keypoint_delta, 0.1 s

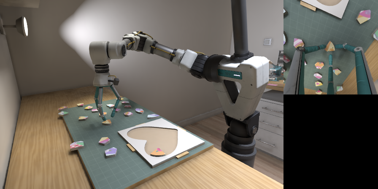R -172 314 731, 0 100 0, -92 0 -39, 38, tips 0 -26 199, 22 12 199, -22 12 199. Base. Camera 1169, -1 28 96, 100 3 0

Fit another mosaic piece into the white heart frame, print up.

R500516500504500502495500499t500500500i500500500m500500500 B500500500
